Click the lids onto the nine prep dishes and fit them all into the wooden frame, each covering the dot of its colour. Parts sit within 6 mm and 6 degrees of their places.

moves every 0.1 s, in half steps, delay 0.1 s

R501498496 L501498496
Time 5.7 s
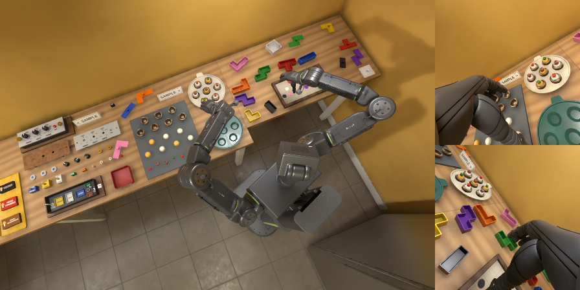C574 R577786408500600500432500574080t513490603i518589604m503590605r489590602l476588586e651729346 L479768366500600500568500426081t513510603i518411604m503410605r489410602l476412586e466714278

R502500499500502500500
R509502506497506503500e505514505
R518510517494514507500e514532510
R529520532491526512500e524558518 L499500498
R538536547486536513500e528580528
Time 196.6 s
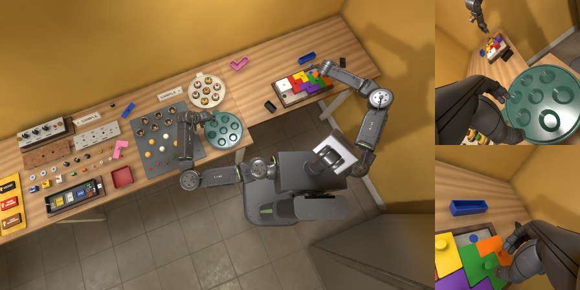C574 R633811442500600500560500580027t512520605i518560605m504560605r493527556l484528553e666750365 L470805365500600500414500449053t513493605i518427606m503427605r493472556l484472552e455772282

B504513515
B506521524
B508529533
B510536540
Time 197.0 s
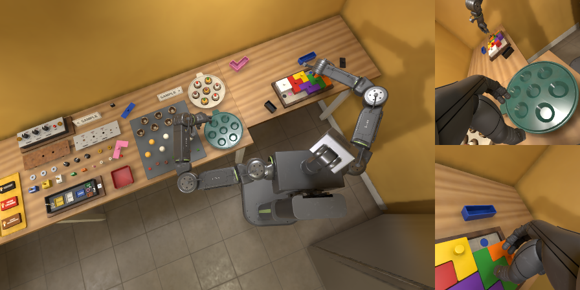C574 R623811445499600500557500582027t512520605i518560605m504560605r493527556l484528553e658750369 L463804361499600500416500446053t513493605i518427606m503427605r493472556l484472552e450772279

B511543547
B512549554
B513554561
B514558566
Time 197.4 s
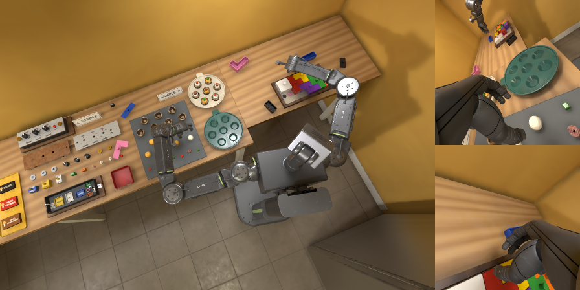C574 R584811453500600500546501589027t512520605i518560605m504560605r493527556l484528553e629750382 L436805349500600500423500436053t513493605i518427606m503427605r493472556l484472552e434772265

B515562570
B516566574
B516569577
B516571579
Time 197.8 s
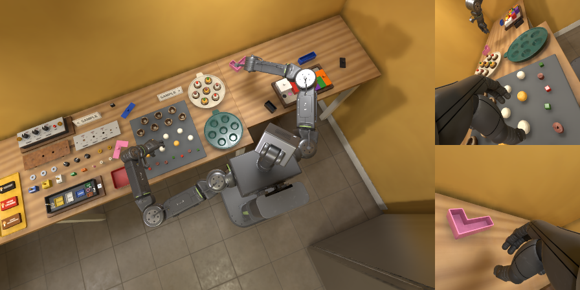C574 R524811454500600500527500596027t512520605i518560605m504560605r493527556l484528553e582749393 L399805323500600500437500422053t513493605i518427606m503427605r493472556l484472552e414772241

B516571580
B516571580
B516571580
B516570578
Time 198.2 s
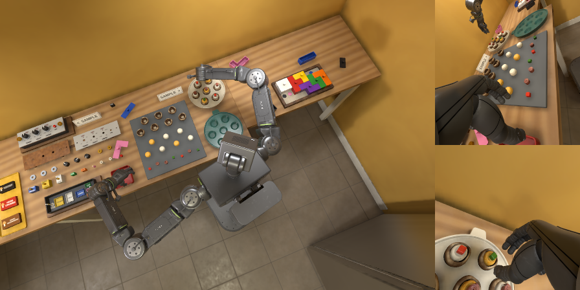C574 R456811441500600500505500600027t512520605i518560605m504560605r493527556l484528553e527749395 L364805285500600500457500410053t513493605i518427606m503427605r493472556l484472552e398772208

B516567575
B515563571
B514559567
B513555562
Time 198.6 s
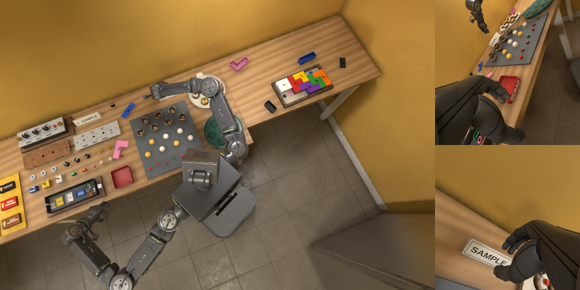C574 R396811414500600500483500599027t513520605i518560605m504560605r493527556l484528553e475749385 L339805243500600500477500403053t513493605i518427606m503427605r493472556l484472552e389772175

B513550556
B512544549
B510537542
B508530534
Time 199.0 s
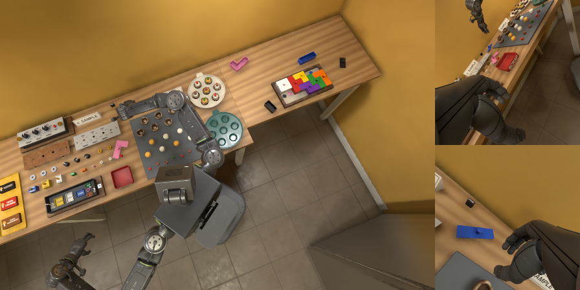C574 R355811386500600500467500595027t513520605i518560605m504560605r493527556l484528553e438749370 L328805207500600500493500400053t513493605i518427606m503427605r493472556l484472552e388772149

B506523526
B505516518
B502508510
hold
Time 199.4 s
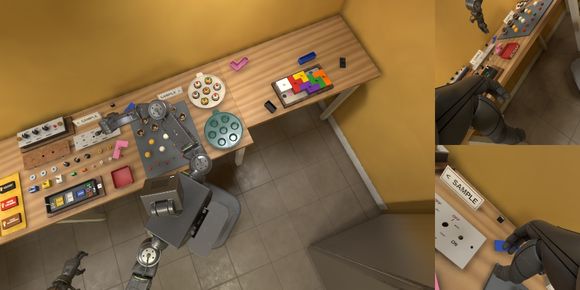C574 R337811370500600500460500592027t513520605i518560605m504560605r493527556l484528553e421750361 L324805189500600500501500400053t513493605i518427606m503427605r493472556l484472552e388772136

hold
hold
hold
hold
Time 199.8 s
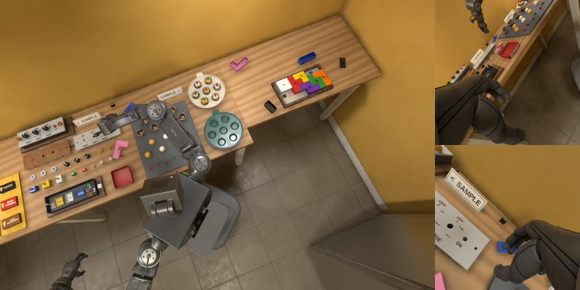C574 R337811369500600500459500591027t513520605i518560605m504560605r493527556l484528553e420750360 L324804189500600500502500400053t513493605i518427606m503427605r493472556l484472552e389772135

hold
hold
hold
hold
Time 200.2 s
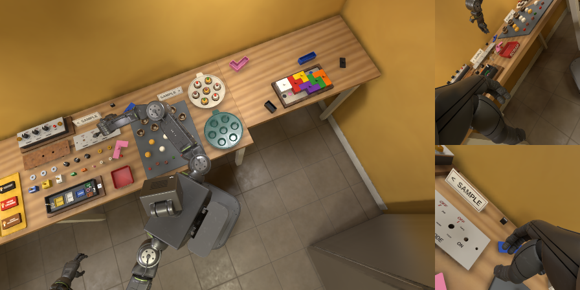C574 R336811369500600500459500591027t513520605i518560605m504560605r493527556l484528553e420750360 L324805188500600500502500400053t513493605i518427606m503427605r493472556l484472552e388772135

hold
hold
R502500499500494500500
R501500494500484500500
R501500488500468500500
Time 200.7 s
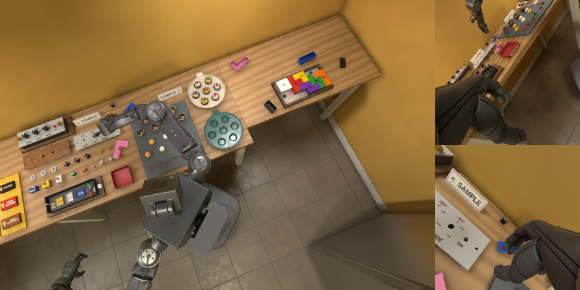C574 R336811369500600500459500591027t513520605i518560605m504560605r493527556l484528553e420750360 L324805188500600500502500400053t513493605i518427606m503427605r493472556l484472552e388772135

R500500482500452500500
R499500477500438500500
R499500471500426502500e534502523
R497500470500422502500
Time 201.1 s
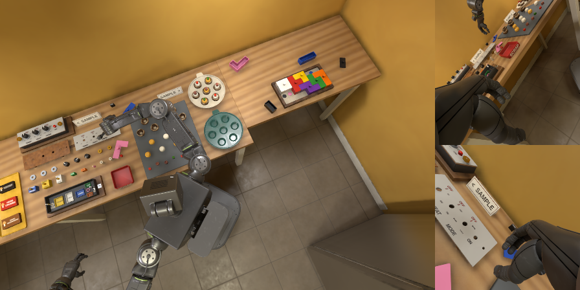C574 R336812366501600500438500578027t513520605i518560605m504560605r493527556l484528553e423750363 L324805188500600500502500400053t513493605i518427606m503427605r493472556l484472552e388772135

R498500468500420502500
R498500468498420500500
R498502468498418500500
R497500470498418500500
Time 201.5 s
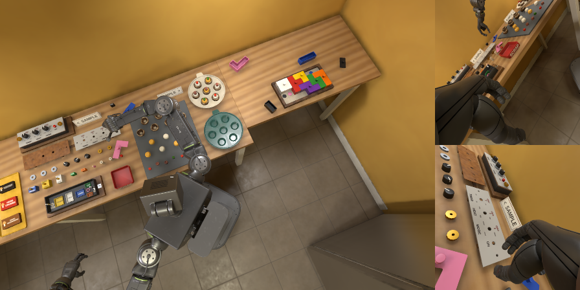C574 R335812360500600500409500541027t513520605i518560605m504560605r493527556l484528553e429752366 L324805188500600500502500400053t513493605i518427606m503427605r493472556l484472552e388772135

R498500468500420502500
R497500470500420502500
R498502468500420502500
R498502468498418500500
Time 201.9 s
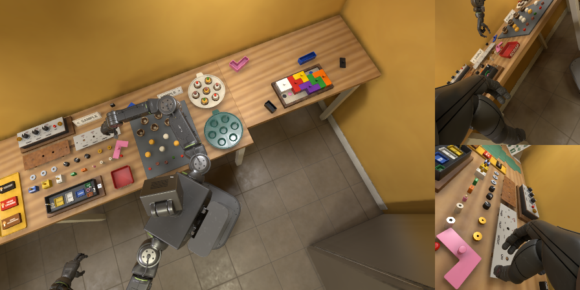C574 R334812355500600500400501494027t513520605i518560605m504560605r493527556l484528553e430757368 L324805188500600500502500400053t513493605i518427606m503427605r493472556l484472552e388772135

R498502468498418500500e465540485
R498502468500418502500e456534479
R498506468500418502500
R498520468500418502500
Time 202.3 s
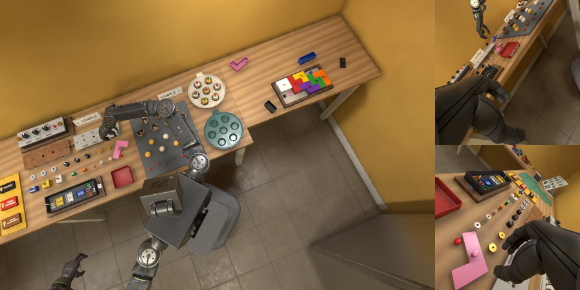C574 R333813349501600500414501448027t513520605i518560605m504560605r493527556l484528553e425764366 L324805189500600500502500400053t513493605i518427606m503427605r493472556l484472552e388771135

R498536468500420500500
R497560470500426500500
R499574473500434500500
R500568482500450500500
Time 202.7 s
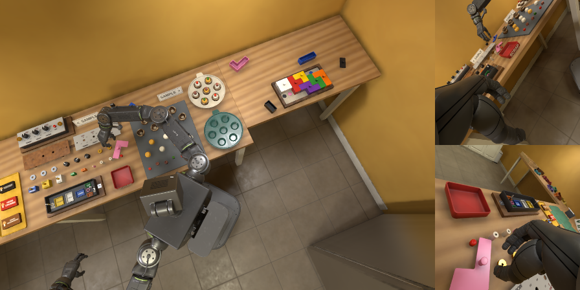C574 R332818344500600500447500415027t513520605i518560605m504560605r493527556l484528553e415771359 L324805188500600500502500400053t513493605i518427606m503427605r493472556l484472552e388772135

R501550486500466502500
R503526495
hold
hold
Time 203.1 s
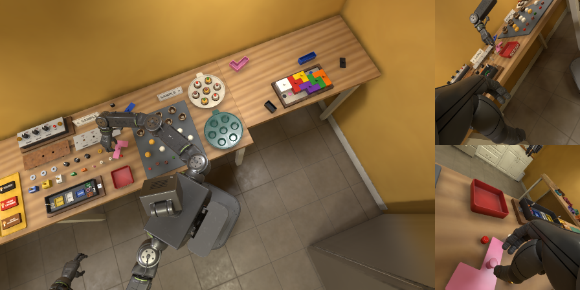C574 R331828341500600499469499405027t513520605i518560605m504560605r493527556l484528553e408777352 L324805188500600500502500400053t513493605i518427606m503427605r493472556l484472552e389772135

hold
hold
R504516501
R503530503502500499500
R505538503
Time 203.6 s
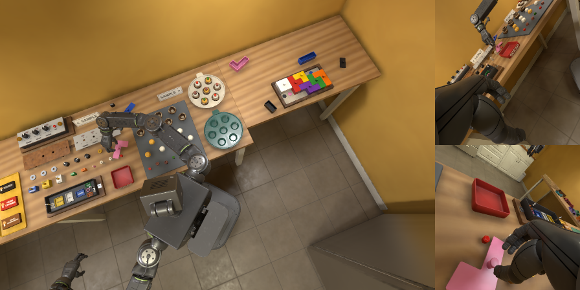C574 R332829341500600500470500405027t513520605i518560605m504560605r493527556l484528553e408777351 L324805188500600500502500400053t513493605i518427606m503427605r493472556l484472552e388772135

R503532503
R504528501
R502522499
hold
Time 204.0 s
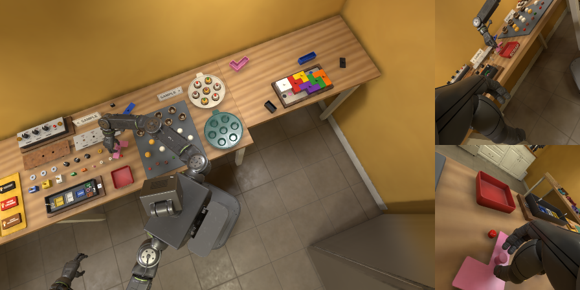C574 R332835341501600501470501405027t513520605i518560605m504560605r493527556l484528553e407780350 L324805188500600500502500400053t513493605i518427606m503427605r493472556l484472552e388772135

hold
R504500501
hold
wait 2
Rt500507500i500494500m500494500
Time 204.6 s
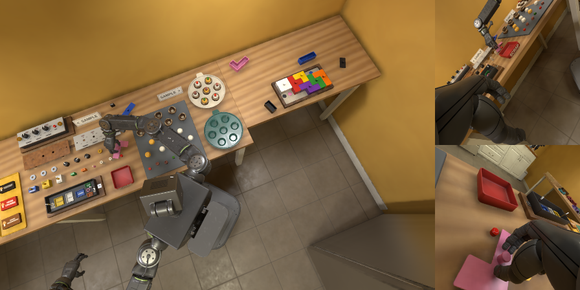C574 R332837341501600501470501405027t513520605i518560605m504560605r493527556l484528553e407781349 L324805188500600500502500400053t513493605i518427606m503427605r493472556l484472552e388772135

Rt500510500i500492501m500490500
Ri500492501m500490500
Ri500494500
hold
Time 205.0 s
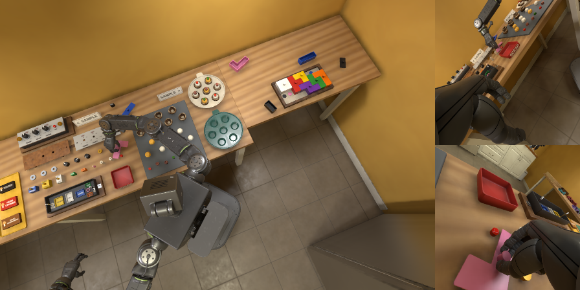C574 R332837341501600501470501405011t513528605i518552606m504551606r493527556l484528553e407781349 L324805188500600500502500400053t513493605i518427606m503427605r493472556l484472552e388772135

Rt500503499i500496499
Rt500505498i500494498m500498499
Rt500506498i500492497m499497499
Rt501507498i499491497
Rm500497499
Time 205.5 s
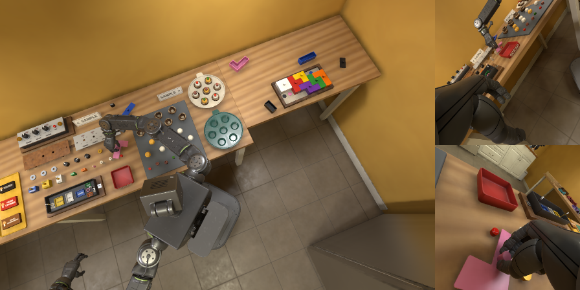C574 R332837341501600501470501405008t512529604i518549605m503549605r493527556l484528553e407781349 L324805188500600500502500400053t513493605i518427606m503427605r493472556l484472552e388772135

Rt502509498i499492497
hold
hold
hold
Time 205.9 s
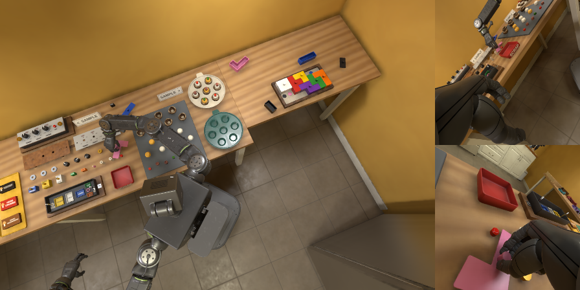C574 R332837341501600501470501405007t512529605i518549605m503548605r493527556l484528553e407781349 L324805188500600500502500400053t513493605i518427606m503427605r493472556l484472552e388772135

hold
hold
R504498499
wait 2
R504498501
hold
R504496501
R504488499e500488502
R504474499
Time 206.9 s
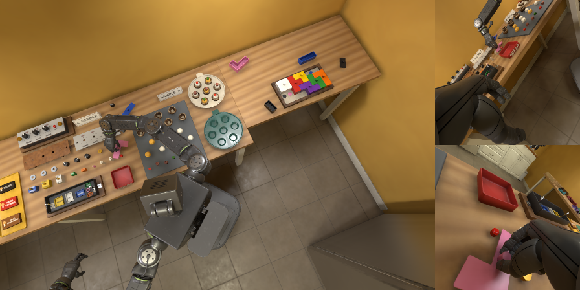C574 R332837341501600501470501405007t512528605i518549605m503548605r493527556l484528553e407781350 L324805188500600500502500400053t513493605i518427606m503427605r493472556l484472552e388772135

R504450499
R504426501500500502500
R504398501e504448516
R504382501498500501500e503432511
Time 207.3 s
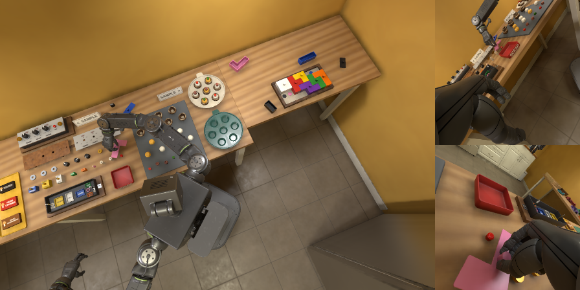C574 R332830341500600501470501405007t512528605i518549605m503548605r493527556l484528553e408777352 L324805188500600500502500400053t513493605i518427606m503427605r493472556l484472552e389772135

R502382500e500426502 Le498496500
R504396499e495428497
R504424501e494444492
R504448501e496458491
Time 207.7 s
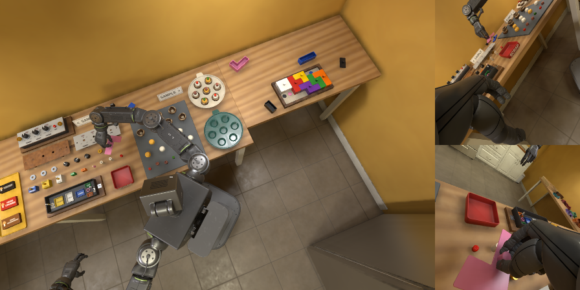C574 R332811341500600500470500405007t512528605i518549605m503548605r493527556l484528553e409765353 L324805188500600500502500400053t513493605i518427606m503427605r493472556l484472552e389771135

R504472501e496478493
Re497490495
hold
hold
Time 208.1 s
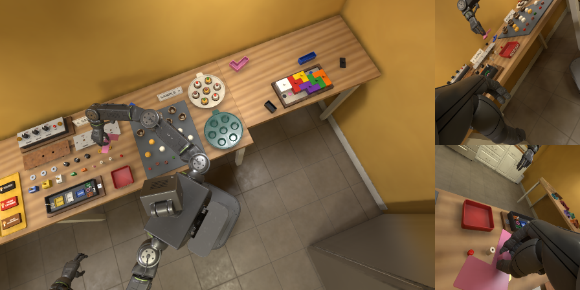C574 R332804341500600500470500405007t512528605i518549605m503548605r493527556l484528553e409759353 L324805188500600500502500400053t513493605i518427606m503427605r493472556l484472552e388771135

hold
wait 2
B500497496
B498487484
B496472466
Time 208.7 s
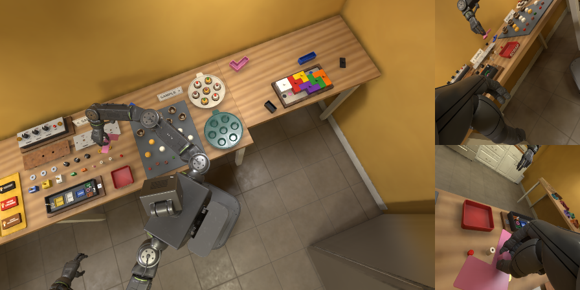C574 R332804342500600500470500405007t512528605i518549605m503548605r493527556l484528553e410759353 L324805189500600500502500400053t513493605i518427606m503427605r493472556l484472552e388771136

B493459450
R511500513 B491449438
B490444431
B490443430
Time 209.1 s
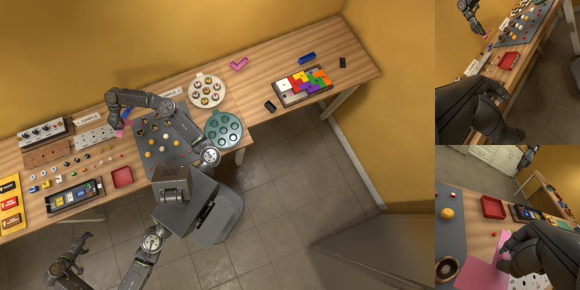C574 R355804369500600500458500409007t512528605i518549605m503548605r493527556l484528553e434759370 L327805218500600500489500401053t513493605i518427606m503427605r493472556l484472552e385771156

B491448436
B492456446
B494468461
B497483478
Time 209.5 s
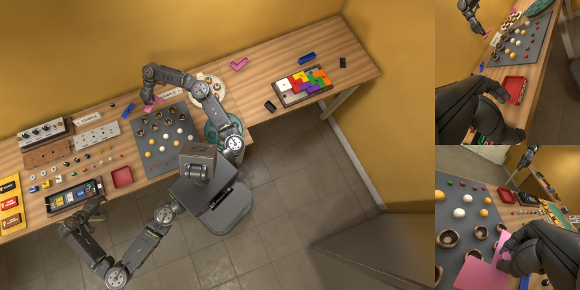C574 R394804402499600500442499419007t512528605i518549605m503548605r493527556l484528553e470759388 L339804259500600500471500404053t513493605i518427606m503427605r493472556l484472552e384771187

hold
hold
hold
hold
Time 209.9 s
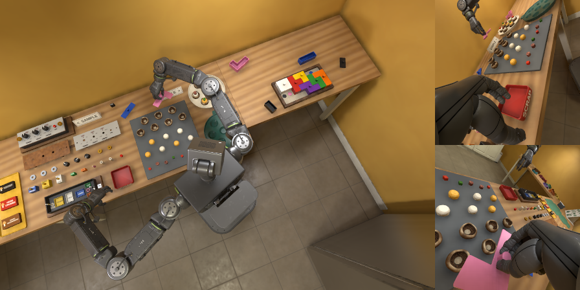C574 R402804407500600500439500421007t512528605i518549605m503548605r493527556l484528553e478759391 L342805266500600500467500405053t513493605i518427606m503427605r493472556l484472552e384771194

hold
hold
hold
hold
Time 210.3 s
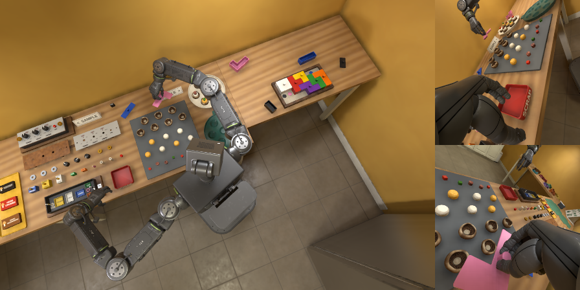C574 R402804407500600500439500421007t512528605i518549605m503548605r493527556l484528553e478759391 L342804266500600500467500405053t513493605i518427606m503427605r493472556l484472552e384771194

hold
hold
hold
hold
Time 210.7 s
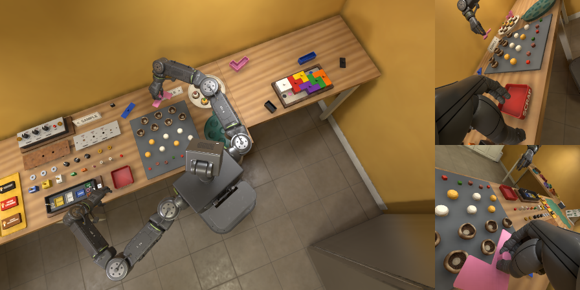C574 R402804407500600500439500421007t512528605i518549605m503548605r493527556l484528553e478759391 L342805266500600500467500405053t513493605i518427606m503427605r493472556l484472552e384771194

R510498502500508500500
R517500508500516500500
R534500519500534500500
R550500529500550500500
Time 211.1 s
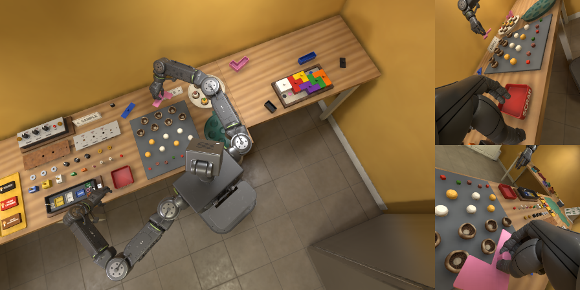C574 R402804407500600500436500423007t512528605i518549605m503548605r493527556l484528553e480759392 L341805266500600500467500405053t513493605i518427606m503427605r493472556l484472552e384771194

R570500542500566500500
R584502550500574500500e626474525
R595502557500580500500e630472516
R600504560500580500500e625468504
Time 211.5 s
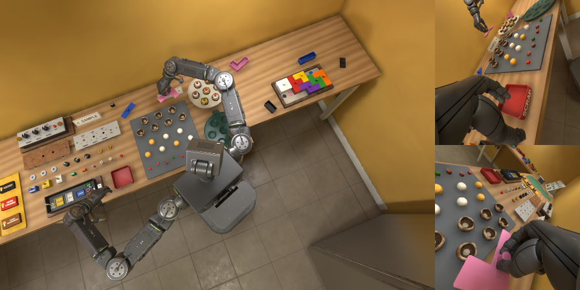C574 R412805414500600500414501450007t512528605i518549605m503548605r493527556l484528553e498756397 L342805266500600500467500405053t513493605i518427606m503427605r493472556l484472552e384771194

R604504563500582500500
R604504563500582500500
R604504563500582500500
R602502562500582500500e591500483
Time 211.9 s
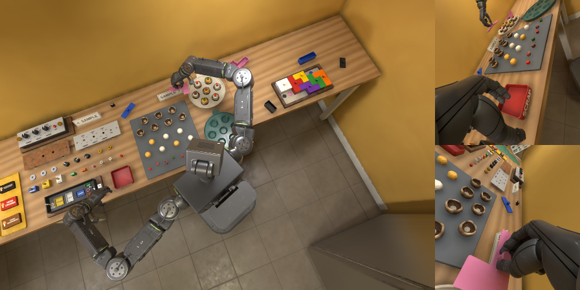C574 R430806425501600500400501496007t512528605i518549605m503548605r493527556l484528553e520751397 L342805266500600500467500405053t513493605i518427606m503427605r493472556l484472552e384771194

R602502562500582500500e584516484
R603504565500582498500e576526484
R603502565500582498500
R603504565500582498500
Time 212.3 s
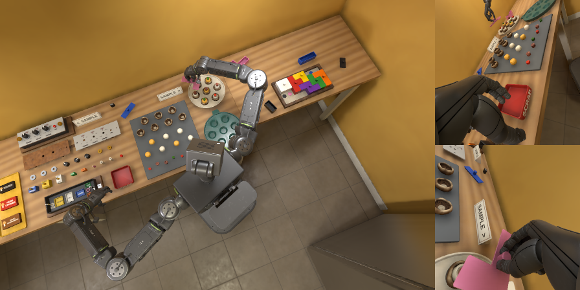C574 R447806435500600500410500544007t512528605i518549605m503548605r493527556l484528553e535753394 L342805266500600500467500405053t513493605i518427606m503427605r493472556l484472552e384771194

R603504565500582498500
R603504565500584498500e536522488
R603504565500584498500e525516492
R603504565499584498500
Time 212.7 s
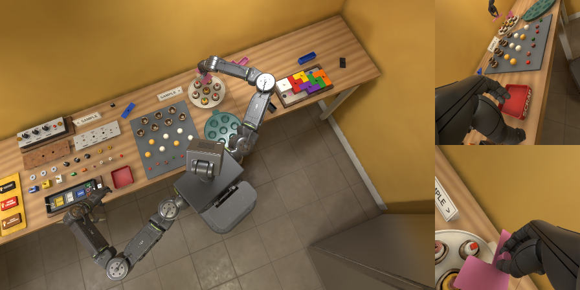C574 R465807447500600499441501581007t512528605i518549605m503548605r493527556l484528553e544756391 L342805266500600500467500405053t513493605i518427606m503427605r493472556l484472552e384771194

R603502565500584498500
R605502565499584498500
R603502565500584498500
R603504565499582498500
